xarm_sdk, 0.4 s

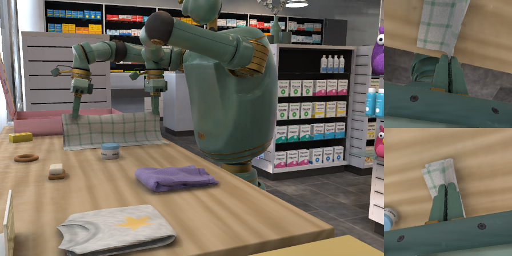R 617 -52 112, 19 7 -98, -6 -100 -8, 2. L 332 -36 111, 0 3 -100, -4 -100 -3, 3. Base. Camera 794 1306 267, -41 -90 -15, -91 41 1
right.set_servo_cartesian([617.0, -51.6, 111.6, -175.2, -10.9, -4.1])
right.set_gripper_position(17)
left.set_servo_cartesian([331.6, -36.4, 110.7, -178.2, 0.1, -2.1])
left.set_gripper_position(22)
base.move(0.0, 0.0, 0.0)

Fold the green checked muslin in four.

right.set_servo_cartesian([617.6, -84.8, 79.2, -171.6, -8.5, -4.2])
right.set_gripper_position(0)
left.set_servo_cartesian([331.0, -68.5, 77.9, -176.3, 0.1, -2.1])
left.set_gripper_position(39)
base.move(0.0, -0.1, 0.0)
